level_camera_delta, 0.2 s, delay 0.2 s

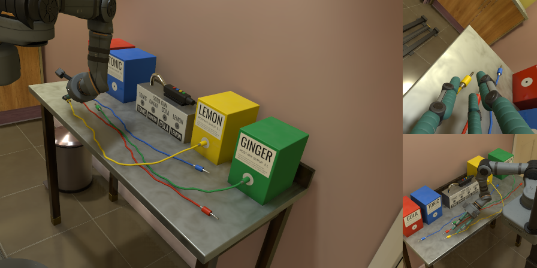R -440 547 1205, -54 49 69, -30 -87 38, 34. Camera 605, 7 47 88, 99 -15 0

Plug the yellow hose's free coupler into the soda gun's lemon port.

R489520520501512501500
